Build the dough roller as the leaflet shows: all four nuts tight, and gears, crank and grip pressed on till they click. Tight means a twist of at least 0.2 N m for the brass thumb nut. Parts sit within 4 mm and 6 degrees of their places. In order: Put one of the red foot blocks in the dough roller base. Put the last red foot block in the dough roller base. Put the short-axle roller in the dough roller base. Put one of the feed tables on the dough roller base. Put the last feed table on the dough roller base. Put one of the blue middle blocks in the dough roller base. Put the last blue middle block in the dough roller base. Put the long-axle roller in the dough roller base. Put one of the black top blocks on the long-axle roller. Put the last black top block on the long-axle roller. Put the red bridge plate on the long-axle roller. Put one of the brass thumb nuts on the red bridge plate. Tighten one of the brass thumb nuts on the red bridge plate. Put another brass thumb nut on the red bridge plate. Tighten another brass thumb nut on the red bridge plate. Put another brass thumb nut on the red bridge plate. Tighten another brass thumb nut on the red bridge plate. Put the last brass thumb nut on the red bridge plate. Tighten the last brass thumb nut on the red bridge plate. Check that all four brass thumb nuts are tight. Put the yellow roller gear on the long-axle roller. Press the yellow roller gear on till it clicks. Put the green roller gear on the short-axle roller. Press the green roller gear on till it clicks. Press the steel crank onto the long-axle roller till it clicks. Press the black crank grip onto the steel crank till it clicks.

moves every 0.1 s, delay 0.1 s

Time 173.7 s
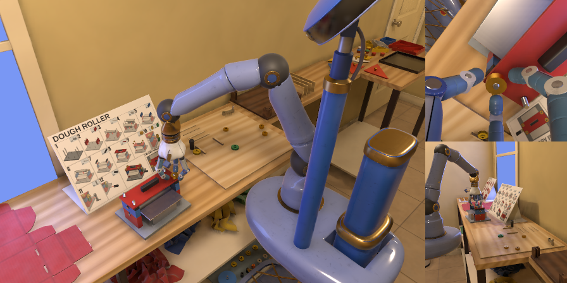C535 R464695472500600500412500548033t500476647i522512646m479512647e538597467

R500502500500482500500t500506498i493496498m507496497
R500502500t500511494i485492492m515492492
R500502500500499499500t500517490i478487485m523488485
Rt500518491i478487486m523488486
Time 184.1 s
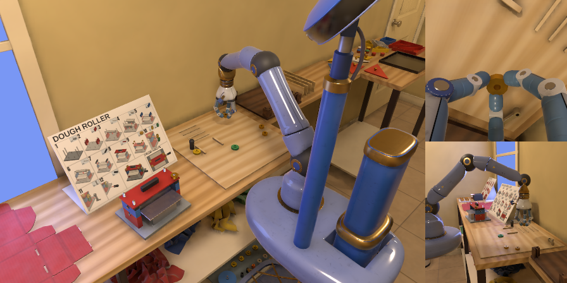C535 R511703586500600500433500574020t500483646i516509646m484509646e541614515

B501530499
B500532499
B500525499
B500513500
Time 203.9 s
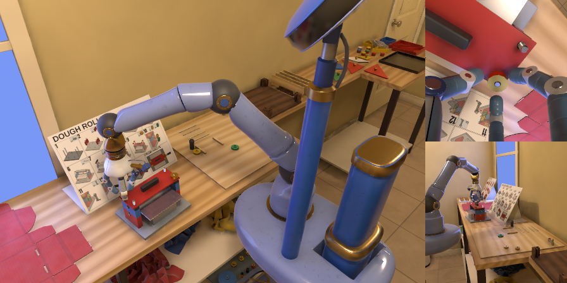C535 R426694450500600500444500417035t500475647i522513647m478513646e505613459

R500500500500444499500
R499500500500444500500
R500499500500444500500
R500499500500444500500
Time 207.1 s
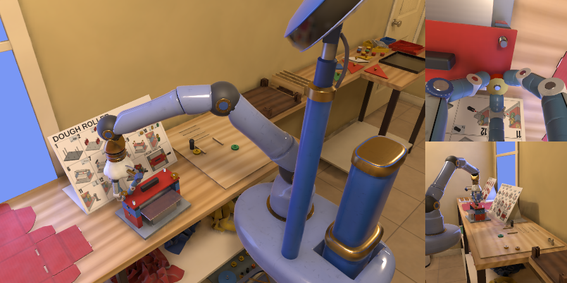C535 R426696450500600500405500469020t500483646i517509646m485510646e505613457

R500499499500557501500i488496495m508494496
R500499499500556501500e502499486
R500499500499556500500
R500500500499556500500
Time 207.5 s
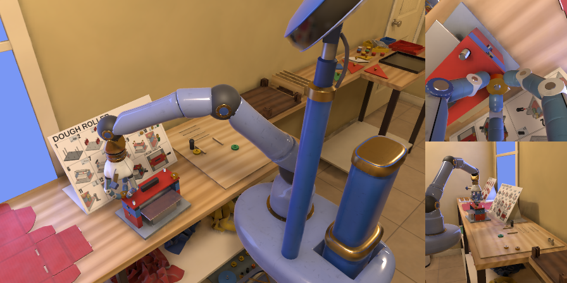C535 R426696449500600500414500550020t500483646i516509646m484509646e505613452

R500500500500557500500
R500499500500556500500
R500499500500556500500
R500500500500557500500i490494495m510496496
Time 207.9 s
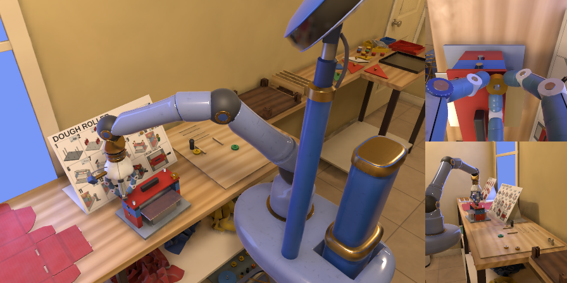C535 R426696449500600500480501598020t500483646i516509646m484509646e505613447

R499499500500556500500
R499499501500556500500
R500500501500557500500
R500499501500557500500e500504485
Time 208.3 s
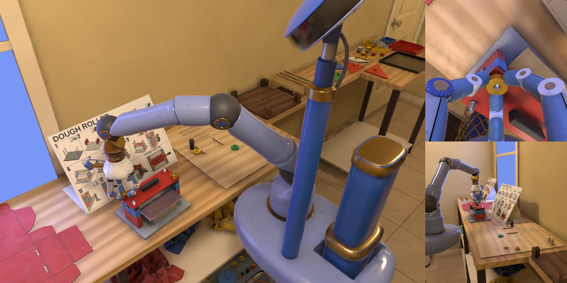C535 R426696449500600500559500581020t500483646i516509646m484509646e504615443

R500499501500555500500
R500500501500545500500
R500500501500534500500
R500499501501519500500
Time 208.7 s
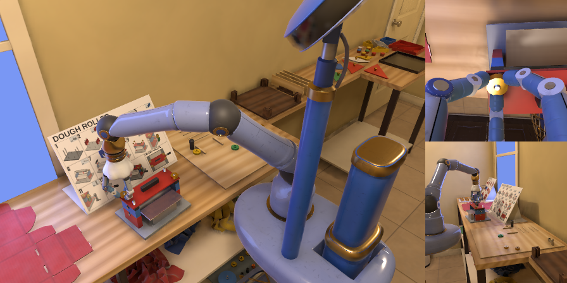C535 R425696449500600499598500521020t500483646i516509646m484510646e504616437

Ri489496495m509494495
R500499501500501500500t500505498i492498496m505496497
Ri491498496m506495497
Rt500504498i493498497m505496497
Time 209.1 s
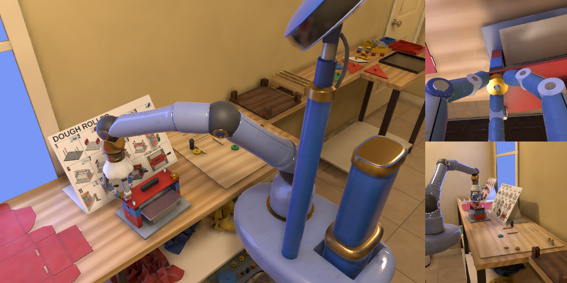C535 R425696449500600500600500509020t500483646i516509646m484510646e504617436

Rt500501499i498499499m502499499
R500498500500498500500t500499500i501500500m501500500
R501497500500488500500t500499500i501500500m500501500
R501497500500475500500t500498500i502501500m499501500
R501498500500461500500t500498500i502501500m498501500
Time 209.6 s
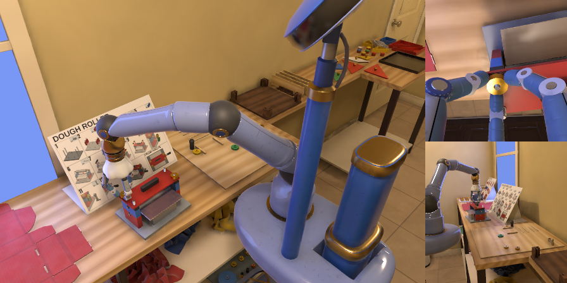C535 R425695449500600500599500517023t500481646i517510646m483511647e504616437

R500499500500451500500t500494500i505503500m496502499
R500500500501446500500m496502500
R501500500501445500500
R501500499500446500500t500498500
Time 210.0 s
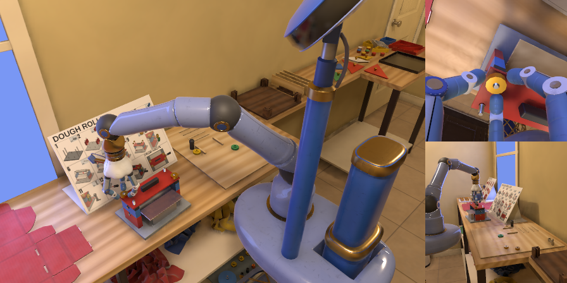C535 R425695449500600500566500575032t500476646i521512646m479512646e505615441

R501499500500446500500
R501499501500445500500
R501500501500446500500
R500500500500445500500
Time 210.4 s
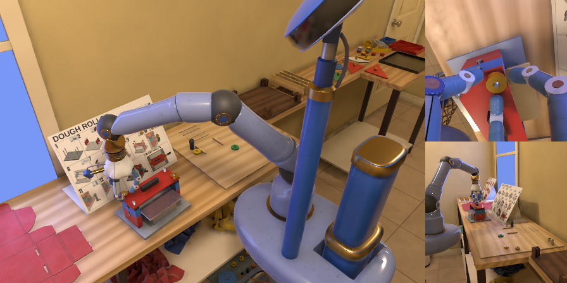C535 R426695449500600500492500600035t500474646i523513646m478513647e505613446

R500500500500446500500
R500500500500445500500
R501501501501447500500t500502500i498499500m502498500
R500503501501455500500t500508500i493496500m507495500
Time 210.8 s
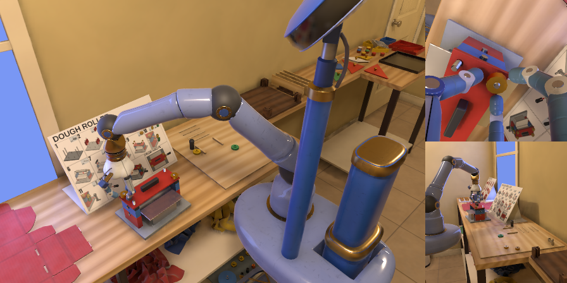C535 R426695449500600500422500563035t500474646i523513646m478513647e505612451

R500504500500467500500t500511500i490495500m509494500
R500503500500482499500t500502499i497498499m504498498e499502500
Rt500506497i490494495m511494494
R500501500500499500500t500513493i481488488m519490488
